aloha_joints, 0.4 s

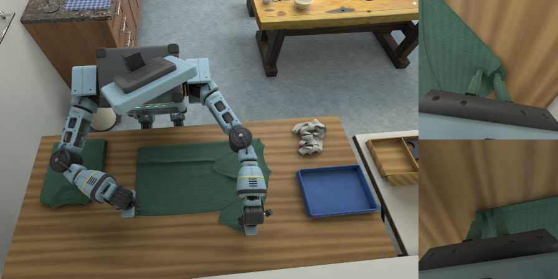R joints 102 22 -77 84 73 -94 -30, 555 -97 15, 0 1 -100, -100 -1 0, 25. L joints 114 32 -96 36 94 -81 -86, 672 410 14, 0 1 -100, 100 0 0, 27. Torso joints 371. Base. Camera 858 216 1172, -49 5 -87, 9 100 1
[1.990, 0.552, -1.682, 0.629, 1.647, -1.410, -1.496, 0.24, 1.775, 0.385, -1.348, 1.472, 1.278, -1.632, -0.531, 0.23, 0.371, 0.000, 0.000, 0.000]

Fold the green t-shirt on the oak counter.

[1.991, 0.587, -1.702, 0.693, 1.660, -1.394, -1.474, 0.14, 1.766, 0.394, -1.350, 1.494, 1.274, -1.629, -0.520, 0.15, 0.372, 0.000, 0.000, 0.000]
